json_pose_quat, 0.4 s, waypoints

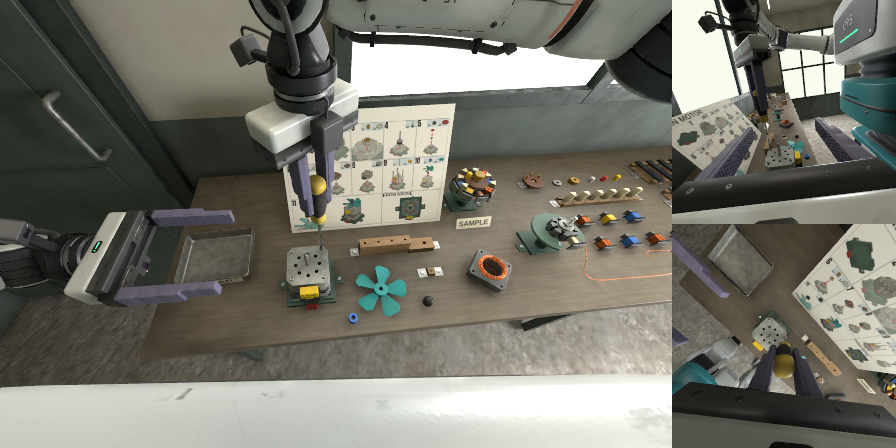R 408 27 1058, 1 0 -100, 68 -73 1, 28. L 329 174 1038, 8 -100 -5, -100 -8 0, 112. Base. Head -1 54. Camera 143 -2 1355, 59 -1 -81, -2 -100 0
{"right": {"position": [0.408, 0.027, 1.058], "rotation": [0.002, 0.930, 0.367, 0.002], "gripper": 0.028}, "left": {"position": [0.329, 0.174, 1.038], "rotation": [0.465, 0.533, -0.492, 0.507], "gripper": 0.112}, "base": [0.000, 0.000, 0.000], "head": [-0.017, 0.942]}

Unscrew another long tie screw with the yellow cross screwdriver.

{"right": {"position": [0.408, 0.027, 1.061], "rotation": [0.000, 0.963, 0.270, 0.003], "gripper": 0.000}, "left": {"position": [0.330, 0.174, 1.038], "rotation": [0.466, 0.532, -0.493, 0.507]}}
